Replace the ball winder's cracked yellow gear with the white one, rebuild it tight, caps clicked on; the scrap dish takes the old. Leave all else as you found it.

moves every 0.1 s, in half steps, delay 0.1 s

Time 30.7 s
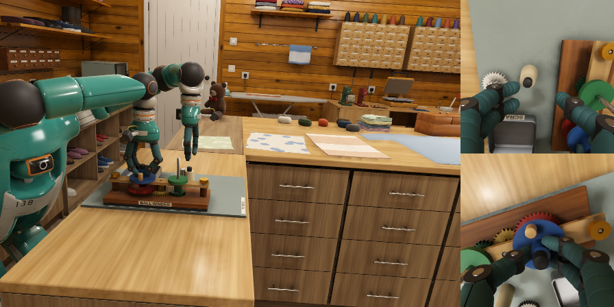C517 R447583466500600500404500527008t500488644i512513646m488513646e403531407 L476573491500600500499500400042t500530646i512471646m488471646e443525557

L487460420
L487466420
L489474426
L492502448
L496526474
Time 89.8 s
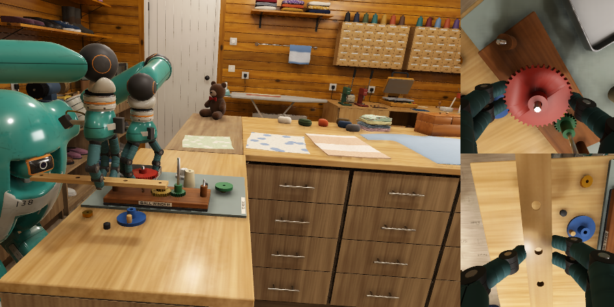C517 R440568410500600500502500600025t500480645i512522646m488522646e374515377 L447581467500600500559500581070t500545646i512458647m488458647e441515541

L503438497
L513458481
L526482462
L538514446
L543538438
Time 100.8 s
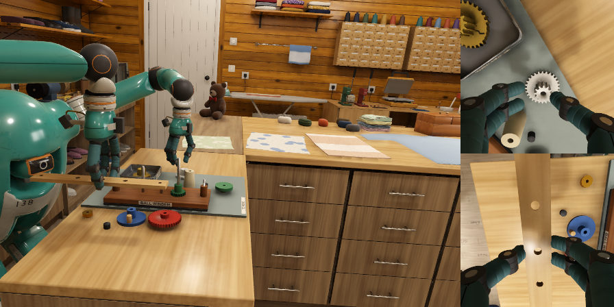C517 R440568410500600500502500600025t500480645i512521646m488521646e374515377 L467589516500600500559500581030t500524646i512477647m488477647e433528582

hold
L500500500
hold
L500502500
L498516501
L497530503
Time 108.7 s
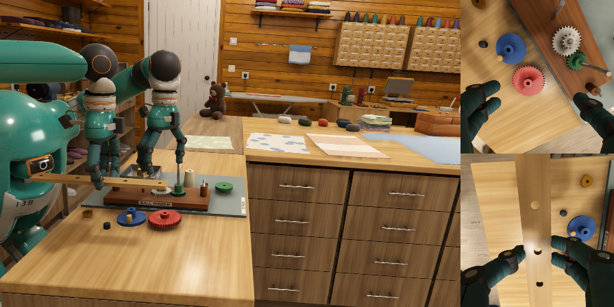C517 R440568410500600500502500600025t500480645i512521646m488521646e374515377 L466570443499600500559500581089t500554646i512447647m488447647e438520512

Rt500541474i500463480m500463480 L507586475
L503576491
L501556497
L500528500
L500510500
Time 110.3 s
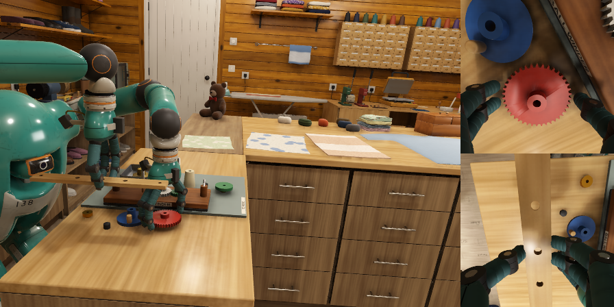C517 R440568410500600500502500600025t500480645i512521646m488522646e374515377 L468600437500600500559500581089t500554646i512448647m488447647e443535507

L500502500t500495500i500505500m500504500
Li500505500
Li500505500m500504500
Li500505500m500504500
Lt500498500i500505500m500504500
Lt500497500i500505500m500504500
Lt500497500i500505500m500504500
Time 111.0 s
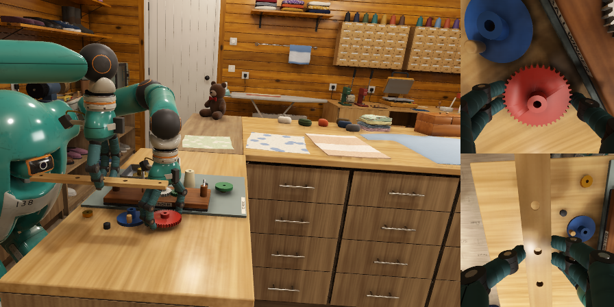C517 R440568410500600500502500600025t500480645i512521646m488522646e374515377 L468600437500600500559500581077t500548646i512456647m488454647e443535507

Lt500497500i500505500m500504500
Lt500502500i500500501m500505500
L501498502i500499500
L499490503t500497500i500502500m500501500
L495468506t500490499i500507499m500503499
L489446512t500484499i500510499m500507499
L477434533t500485499i500511499m500511499
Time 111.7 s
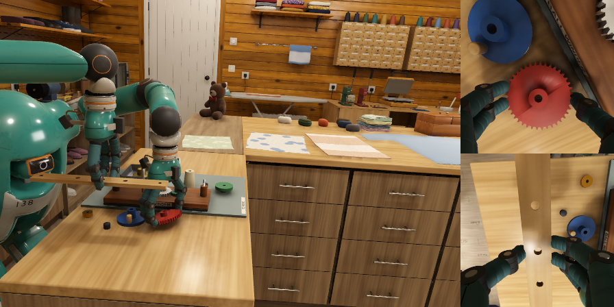C517 R440568410500600500502500600025t500480645i512521646m488522646e374515377 L468597438500600500559500581071t500546646i512459647m488458647e443533508

L464434551t500487499i500512499m500513499
L458440559t500498501i500502501m500502501
L473464540t500496501i500504501m500504501
L492488513t500496501i500504501m500504501
Lm500505500
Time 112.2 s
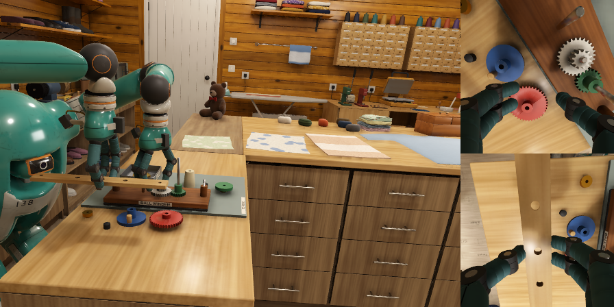C517 R440568410500600500502500600025t500480645i512521646m488522646e374515377 L460582449501600500559500581045t500532645i512470647m488468647e442522522

L500500500500500500500t500494500i500505500m500506500
Lt500494500i500505500m500506500
Lt500494500i500505500
Lt500494500i500505500m500506500
Lt500494500i500505500m500506500
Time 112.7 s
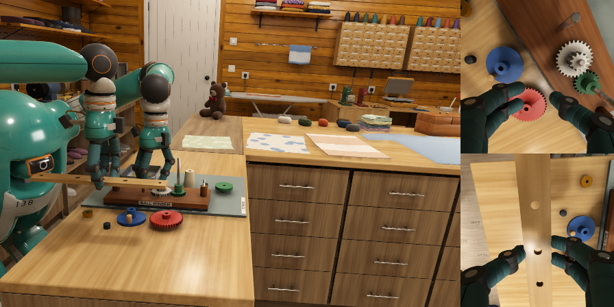C517 R440568410500600500502500600025t500480645i512521646m488522646e374515377 L460582449500600500559500581028t500523646i512478647m488477647e442522522

Lt500494500i500505500m500506500
Lt500495500i500505500m500506500
Lt500495500i500505500m500506500
Lt500495500i500505500m500506500
Lt500495500i500505500m500506500
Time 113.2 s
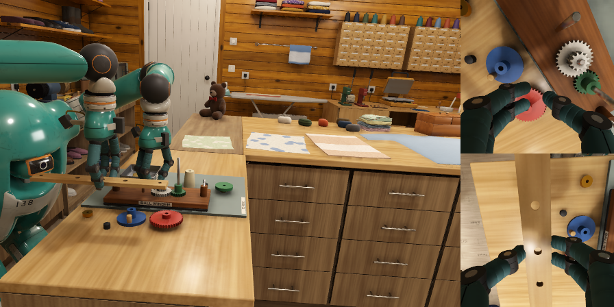C517 R440568410500600500502500600025t500480645i512521646m488522646e374515377 L460582449500600500559500581013t500514646i512485647m488485647e442522522

Lt500495500i500506500m500506500
Lt500495500i500506500m500506500
L505504494t500508500i500494500m500493500
L516516478t500518500i500484500m500483500
L526526464t500526500i500475500m500475500
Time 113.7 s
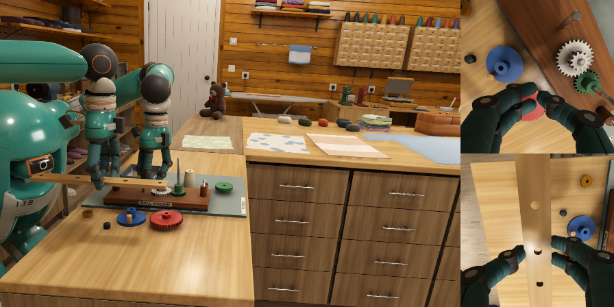C517 R440568410500600500502500600025t500480645i512521646m488522646e374515377 L460582449500600500559500581000t500508646i512492647m488492647e442522521

L534534456t500528500i500472500m500472500
L534534456500500500500t500528499i500471499m500471499
L528528464t500522499i500477499m500477499
L519518475
L509510489
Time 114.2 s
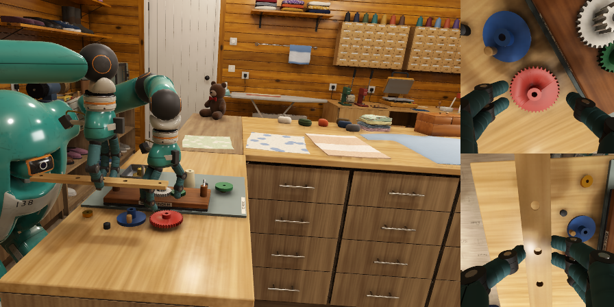C517 R440568410500600500502500600025t500480645i512521646m488522646e374515377 L468590438500600500559500581077t500548646i512454647m488454647e442530508

L503502497
hold
hold
L498520501
L498540501
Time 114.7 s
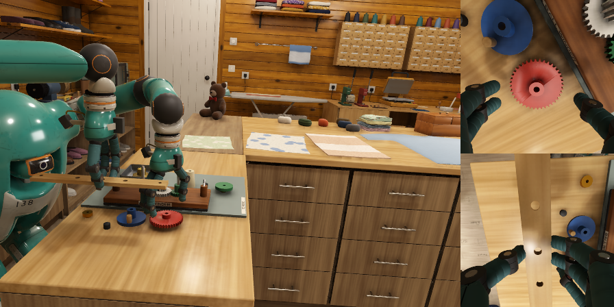C517 R440568410500600500502500600025t500480645i512521646m488522646e374515377 L470591437500600500559500581089t500554645i512447646m488447646e441532506

L500544500
L500534500
L500518500
L500506500
L500500500
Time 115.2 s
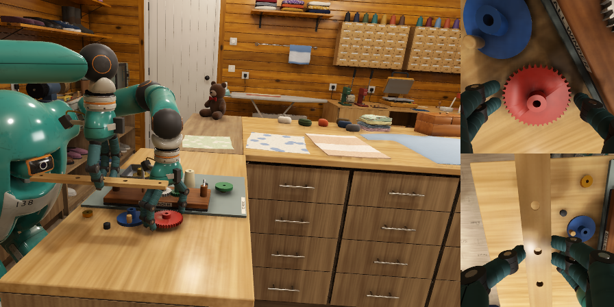C517 R440568410500600500502500600025t500480645i512521646m488522646e374515377 L469600437500600500559500581089t500554645i512447646m488447646e443535506

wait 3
L500500500t500491500i500506500m500506500
L500502500
Li500506500
Lt500499500i500506500m500505500
Li500506500m500505500
Li500505500m500505500
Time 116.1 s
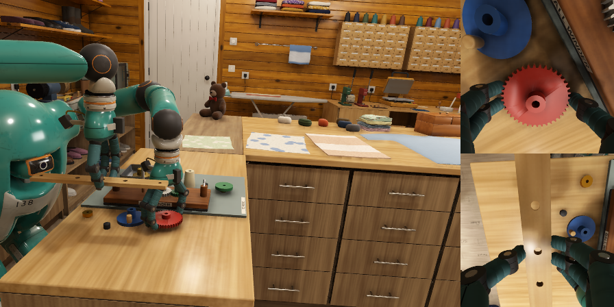C517 R440568410500600500502500600025t500480645i512521646m488522646e374515377 L469600437500600500559500581076t500546645i512453646m488453646e443536506

Lt500498500i500505500m500505500
Lt500502500i500501500m500505500
L500498500t500496500i500503500m500503500
L500490500t500490500i500507500m500506500
L495468506t500484499i500511499m500509499
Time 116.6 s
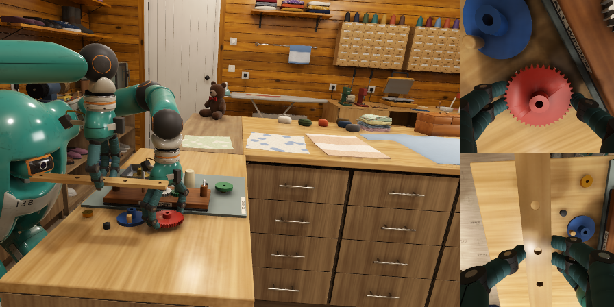C517 R440568410500600500502500600025t500480645i512521646m488522646e374515377 L469600437500600500559500581073t500548645i512458646m488458646e443536506

L490444514
L475434533t500485499i500512499m500512499
L460434553
L455436564
L453440565
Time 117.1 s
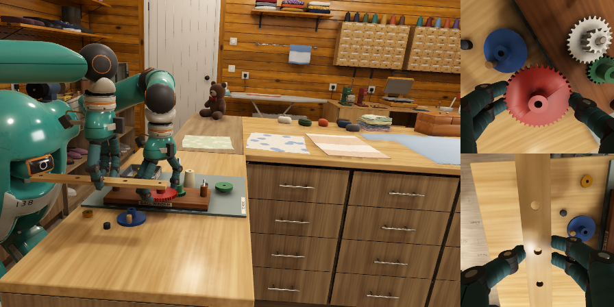C517 R440568410500600500502500600025t500480645i512521646m488522646e374515377 L463585445500600500559500581070t500546645i512459646m488458646e443526515

L453440565
L453440565
L453444565e483460566
L456456560
L469488541
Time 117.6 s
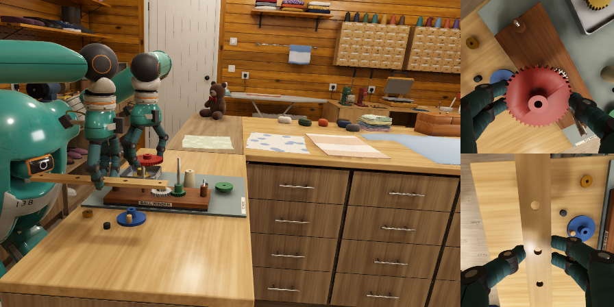C517 R440568410500600500502500600025t500480645i512521646m488522646e374515377 L450569463501600499559500581070t500546645i512459646m488458646e440514535

L483520520
L495522506
L501510502
hold
hold
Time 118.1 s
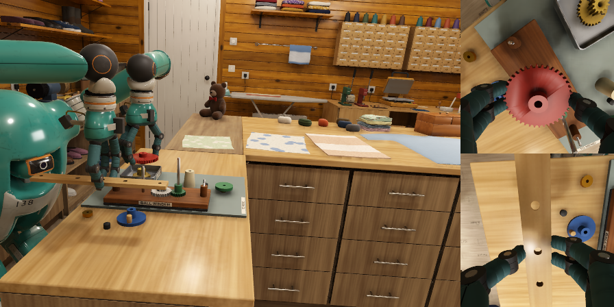C517 R440568410500600500502500600025t500480645i512521646m488522646e374515377 L447571467500600500559500581070t500546645i512459646m488458646e439514542

L499504498
L499508496
L499510498
L500510500
L500510500
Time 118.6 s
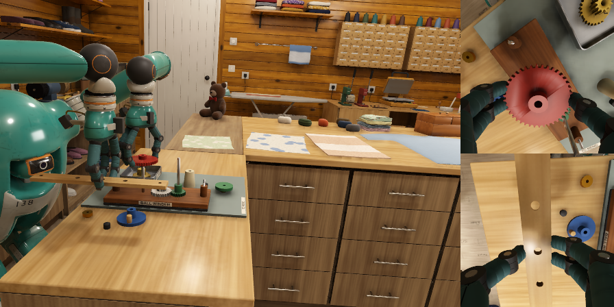C517 R440568410500600500502500600025t500480645i512521646m488522646e374515377 L446573467500600500559500581070t500546645i512459646m488458646e440514541

L500508500
L500506500
hold
hold
hold
L500522500
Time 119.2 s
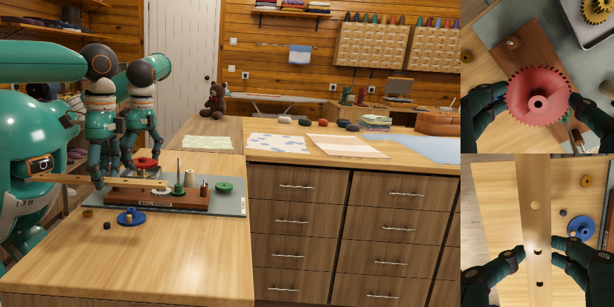C517 R440568410500600500502500600025t500480645i512521646m488522646e374515377 L446575467500600500559500581070t500546645i512459646m488458646e440515541

L500544500
L500556500
L500556500
L498550501
L498538501
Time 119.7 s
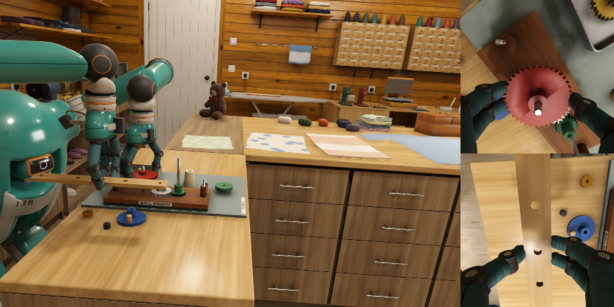C517 R440568410500600500502500600025t500480645i512521646m488522646e374515377 L446586467500600500559500581070t500546645i512459646m488458646e443519541

L500528500
L500520500
L500510500
hold
hold
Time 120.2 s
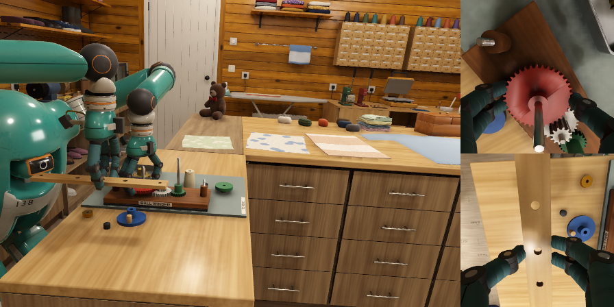C517 R440568410500600500502500600025t500480645i512521646m488522646e374515377 L446593467500600500559500581070t500546645i512459646m488458646e444522540

L500502500t500493500i500506500m500506500
L500504500t500501500i500501500m500501500
L500502500t500502500i500498500m500498500
L500496500t500502500i500497500m500497500
L500470500t500503500i500496500m500496500
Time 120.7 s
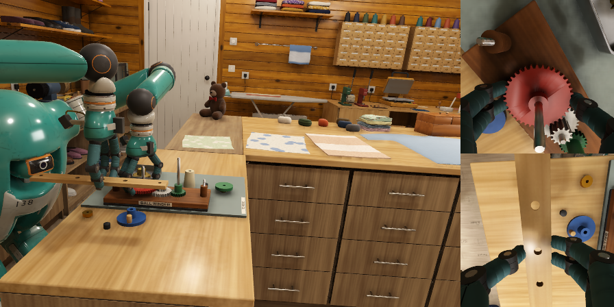C517 R440568410500600500502500600025t500480645i512521646m488522646e374515377 L446593467500600500559500581073t500548645i512458646m488457647e444522540

L503438501t500504500i500493500m500494500e485472505
L513418507t500503500e481466506
R502498506 L526412511500504500500t500501500i500496500m500497500
R512496532 L543434516500520500500
R524492564 L555462520500540500500
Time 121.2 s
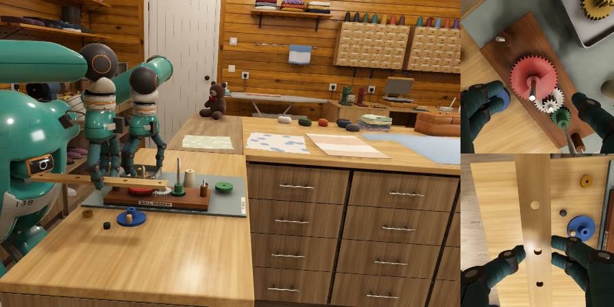C517 R440568410500600500502500600025t500480645i512521646m488522646e374515377 L449577468500600500560500580083t500551645i512451647m488451647e441516542

R532488588 L553486521502566499500
R536486600 L545496517502586499500
R537486604 L547506517500594500500
R537486604 L556512518500596500500
R537486604 L566516523499598498500e513526507
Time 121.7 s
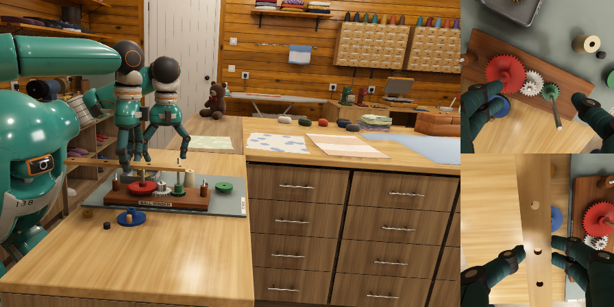C517 R449564433500600500502500600025t500480645i512521646m488522646e387513393 L463572473500600500596500529083t500551645i512451647m488451647e444521545

R537486604 L572518528499598498500e511524507
R536490602 L574518529499598498500
R534498594 L576518528500596500500
R524518564 L576518528502596499500
R512534532 L573518525501598497500
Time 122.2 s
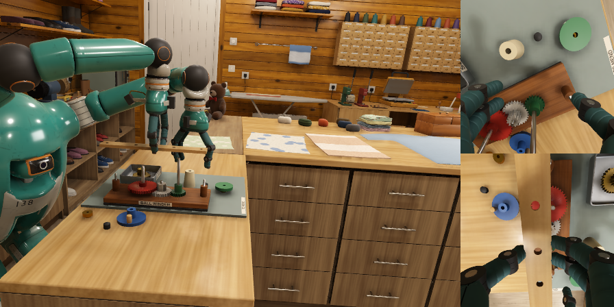C517 R459562461500600500502500600025t500480645i512521646m488521646e398515420 L482577481499600500582500442083t500551645i512451647m488451647e447529546

R505526509 L563516520499598498500
R500510500 L554514519499594498500
L550524520499576498500
L548538518502554499500
L533548513502528499500
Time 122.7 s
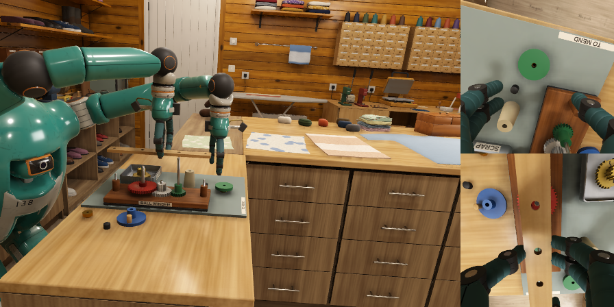C517 R460567465500600500502500600025t500480645i512521646m488521646e400517422 L499582487500600500511500401083t500551645i512451647m488451647e450536542

L516550505
L505532503
hold
L500500500
hold
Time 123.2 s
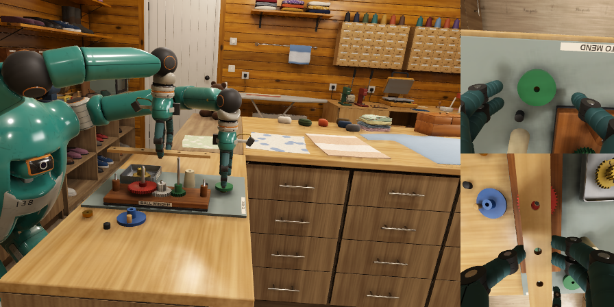C517 R460567465500600500502500600025t500480645i512521646m488521646e400517422 L504591489500600501499501400083t500551645i512451647m488451647e451541541

hold
R501504502
R501510504
R501512504
R500510500
R500508500
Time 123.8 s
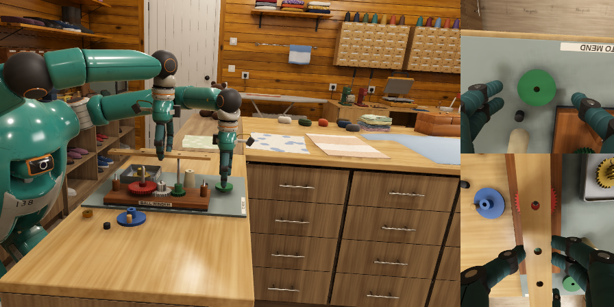C517 R460569466500600500502500600025t500480645i512521646m488521646e400518422 L504591489500600501499501400083t500551645i512451647m488451647e451541541

R500508500
hold
hold
hold
R500520500
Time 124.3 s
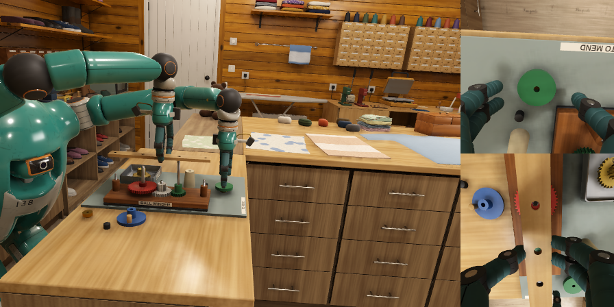C517 R460570466500600500502500600025t500480645i512521646m488521646e400518422 L504591489500600501499501400083t500551645i512451647m488451647e451541541

R500538500
R499538498
R500526500
hold
hold
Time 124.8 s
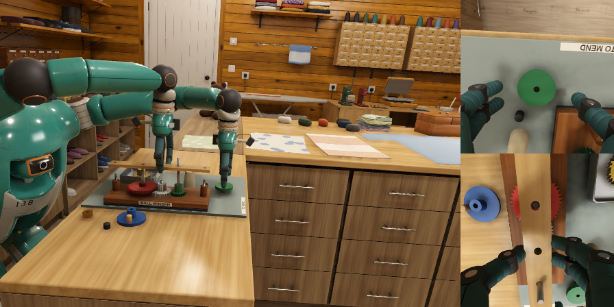C517 R460578466500600500502500600025t500480645i512521646m488521646e402521420 L504591489500600501499501400083t500551645i512451647m488451647e451541541

hold
R500500500
R500504500
R500518500
R500532500e503506497
R498532501e501504497
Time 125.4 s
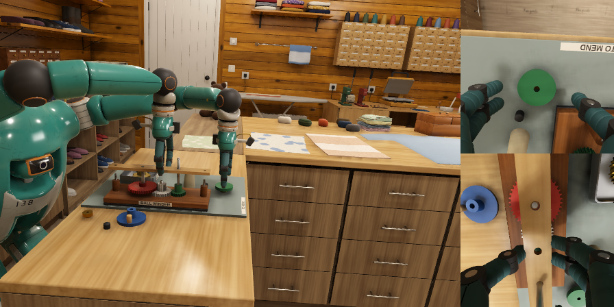C517 R460580466500600500502500600025t500480645i512521646m488521646e402521420 L504591489500600501499501400083t500551645i512451647m488451647e451541541

R498524501 Le498496501
R500512500
hold
hold
R500510500 L500516500t500494500i500504500m500504500
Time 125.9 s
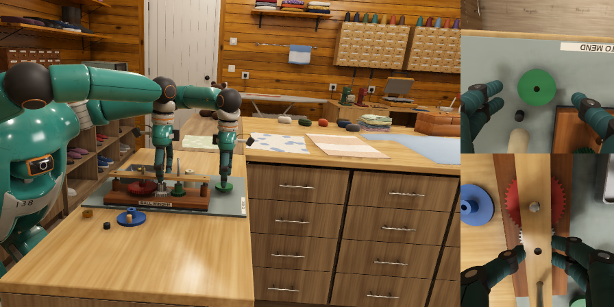C517 R460584466500600500502500600025t500480645i512521646m488521646e402523419 L504591489500600501499501400083t500551645i512451647m488451647e451540541

R500518500 L502530499t500493500i500505500m500505500
R500518500 L502532499i500505500m500505500
R500514500 L500526500t500498500i500505500m500505500
R500508500 L498514501i500505500m500505500
Lt500499500
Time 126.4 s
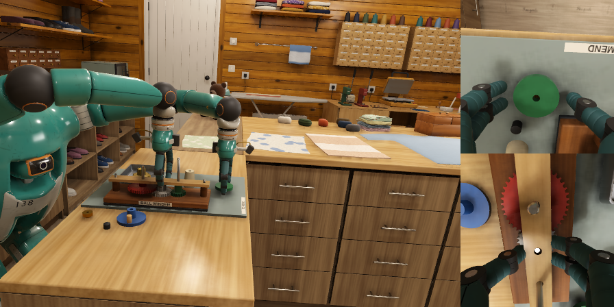C517 R460588466500600500502500600025t500480645i512521646m488521646e403524419 L504598489500600501499501400071t500545645i512456647m488457647e452543542

Lt500496500i500503500
Lt500491500i500506500m500506500
Rt500533483i500471487m500471487 Lt500497500i500504500m500504500
R500502500t500512496i500489497m500489497 L502502499t500495500i500505500m500505500
Rt500499500i500501500m500501500 Lt500495500i500505500m500505500
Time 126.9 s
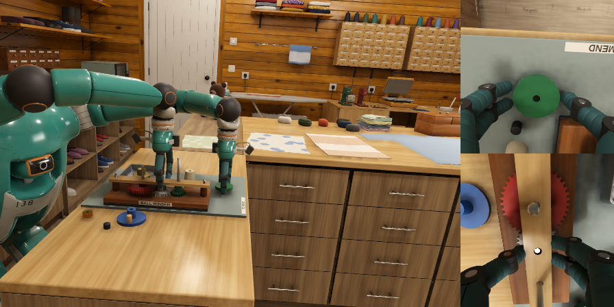C517 R460588466500600500502500600025t500479645i512522646m488522646e403524418 L504598489500600501499501400059t500539646i512463647m488463647e452543542

Rt500498500i500502500m500502500 Li500505500m500505500
R500496500t500498500i500503500m500503500 Lt500495500i500505500m500505500
R499470498t500497500i500504500m500504500 Lt500495500i500505500m500505500
R495438497t500493500i500507500m500507500 Lt500499500i500505500m500501500
R482418489i500505501m500505501 Lt500497500i500502500m500502500
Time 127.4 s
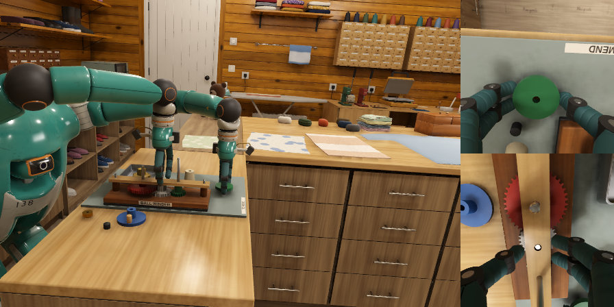C517 R460584466500600500502500600033t500475646i512526646m488526646e402523419 L504598489500600501499501400049t500534646i512468647m488468647e452544542

R466420479500494500500 Lt500491498i500505499m500506499
R463450476500468500500 Lt500486497i500509498m500510498
R466484479500440500500 Lt500486497i500510498m500511498
R476502484501418502500 Lt500486497i500511498m500512498
R484504490501408502500
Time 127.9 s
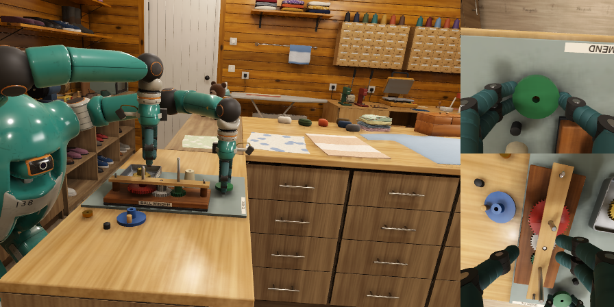C517 R452571461501600500471500596043t500469646i512530647m488530647e397515412 L504598489500600501499501400046t500532645i512469647m488469647e452544542

R487506492500404500500 L500498500
R487506493500404500500 L497490499
R489506491500404500500 L492464496
R487508492500404500500e500512481 L484438488
R485508492500404500500e500514479 L464426474
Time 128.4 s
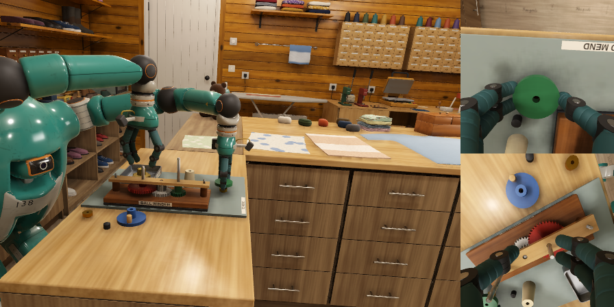C517 R448572458500600500407500536044t500469646i512530647m488530647e397520405 L503593489500600500499500400046t500532645i512469647m488469647e451542542

R484508490500404500500e500516479 L444426461
R484512488501404502500e499518477 L433428454
R481514487500404500500 L431430453
R479516486502402499500 L433428454
R476520484500402500500 L433432454
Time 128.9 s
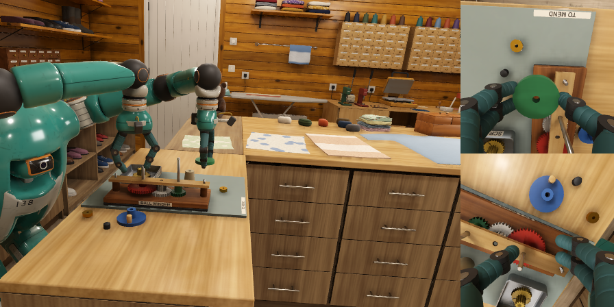C517 R444575456500600500414500449044t500469646i512530647m488530647e397524399 L487573477500600500499500400046t500532645i512469647m488469647e448532539

R476520484500404500500 L431440453
R474518485500404500500 L433458454
R474518483501404502500e494520475 L455496470
R476520483501404502500e492518473 L481528487e501504504
R476520484500404500500 L497530497
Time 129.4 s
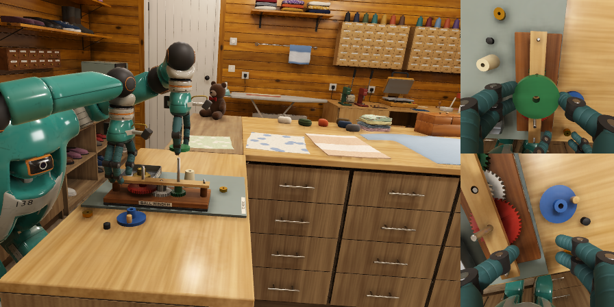C517 R437581451500600500488500401044t500469646i512530647m488530647e396531391 L472564467500600501499501400046t500532645i512469647m488469647e445525533

R474520485500404500500 L500510500498500501500
R474518485500404500500
R474518485501404502500 L500500500
R476520483501404502500e488520475
R476520483500404500500
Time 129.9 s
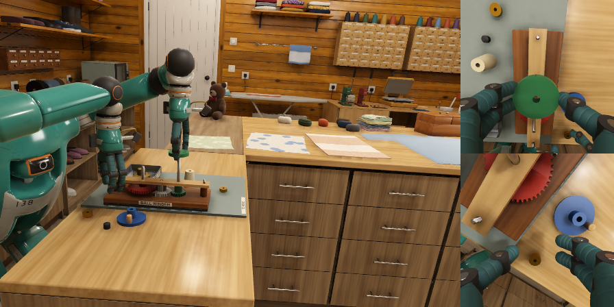C517 R430586447500600500571500429044t500469646i512530647m488530647e394538383 L472566467500600500499500400046t500532645i512469647m488469647e446526534

R474520485500402500500
R474518485500402500500
R476520484501404502500
R476518483501404502500e487522479
R474518483500404500500e485520480
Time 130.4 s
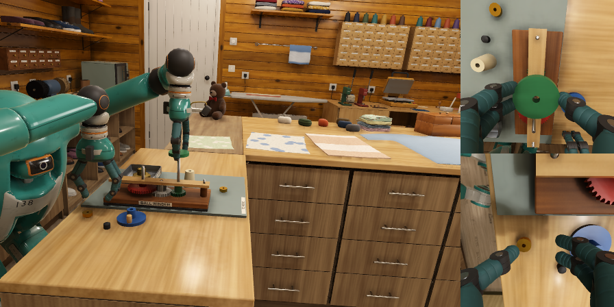C517 R423591442500600500599500513044t500469646i512530647m488530647e391545377 L472566466500600500499500400046t500532645i512469647m488469647e446526534

R474518485500408500500e485520480
R479516488500422500500e486516481
R485514492501442502500e489510487
R492506496501468502500e496506495
hold
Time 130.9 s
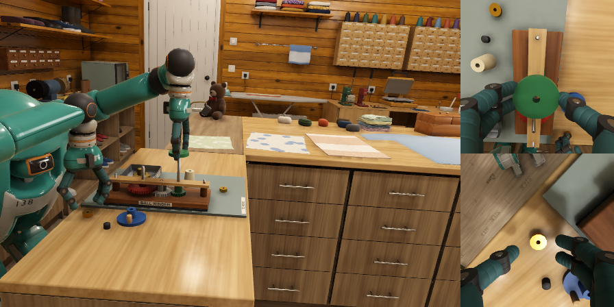C517 R417595439500600500567500574044t500469646i512530647m488530647e387549372 L472566466500600500499500400046t500532645i512469647m488469647e446525534

hold
R502498499
hold
R500500500 L500504500
L499508503
L499510503
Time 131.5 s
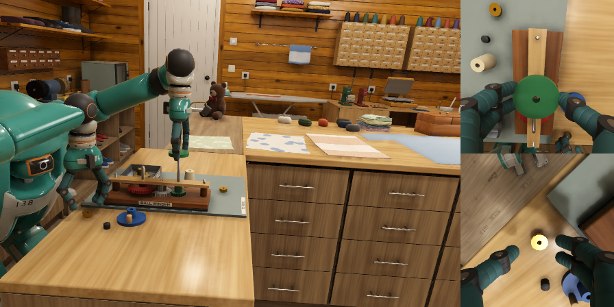C517 R417595439500600500566500575044t500469646i512530647m488530647e387550372 L472567466500600500499500400046t500532645i512469647m488469647e446526534

L500510500
L500510500
L500510500
hold
L500502500
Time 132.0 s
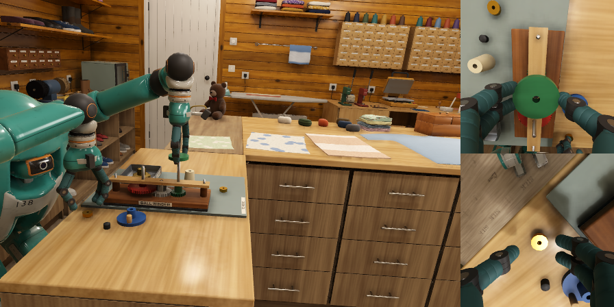C517 R417595439500600500566500575044t500469646i512530647m488530647e387550372 L472569467500600500499500400046t500532645i512469647m488469647e446527535

hold
hold
L500528500
L500556500
L500564500
L500556500
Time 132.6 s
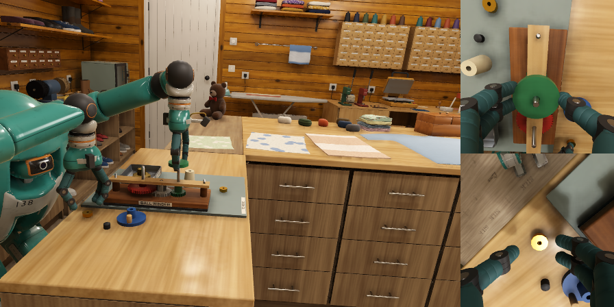C517 R417595439500600500566500575044t500469646i512530647m488530647e387550372 L471576467500600500499500400046t500532645i512469647m488469647e448530536

L501542502
L501528502
L500514500
hold
hold
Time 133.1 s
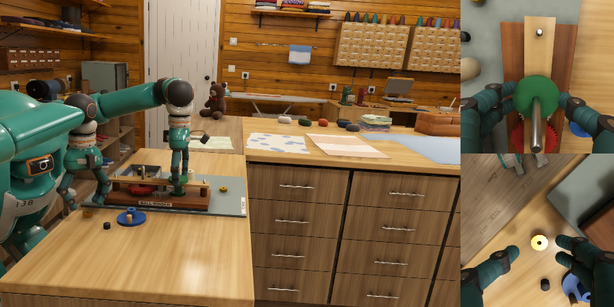C517 R417595439500600500566500575044t500469646i512530647m488530647e387550372 L472586467500600500499500400046t500532645i512469647m488469647e449534538

L500500500t500490498i500508498m500508498
L500502500t500496499i500503499m500503499
Lt500501500i500499500m500499500
L500494500t500502500i500498500m500498500
L501468502t500503500i500497500m500497500
L505442503500498500500t500504500i500496500m500496500
L521440512500486500500t500507500i500493500m500493500e489468497
